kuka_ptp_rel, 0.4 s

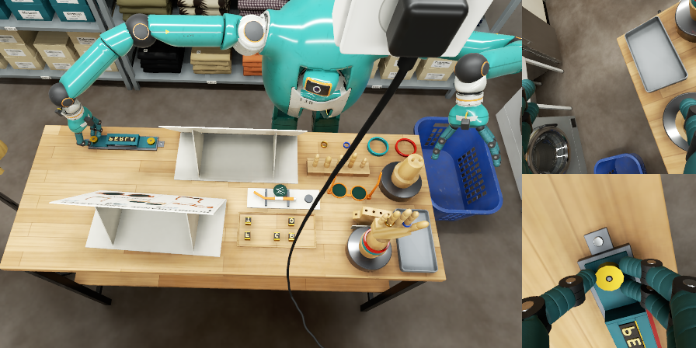R joints 71 104 -108 50 137 -67 146, 252 -784 911, 1 0 -100, -96 30 -1, 21, tips 0 -20 147, 12 17 147, -12 18 146. L joints 68 92 -23 127 -102 95 -68, 453 346 1170, 63 17 -76, -34 -82 -46, 126, tips 0 75 145, 12 -74 147, -12 -74 147. Torso joints 474. Base. Camera 961 -209 2066, -45 1 -89, -1 100 1

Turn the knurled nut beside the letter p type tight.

R: PTP_REL {A1 1.18, A2 0.07, A3 -1.32, A4 0.27, A5 0.09, A6 0.16, A7 -49.26}
R: GRIP(28.4)
R: SET_thumb({thumb_x 0.0, thumb_y -3.4, thumb_z -0.2})
R: SET_index({index_x 0.0, index_y 2.9, index_z -0.1})
R: SET_middle({middle_x 0.0, middle_y 3.1, middle_z 0.0})
L: PTP_REL {A1 0.09, A2 -0.05, A3 -0.01, A4 -0.03, A5 -0.01, A6 0.07, A7 -0.01}
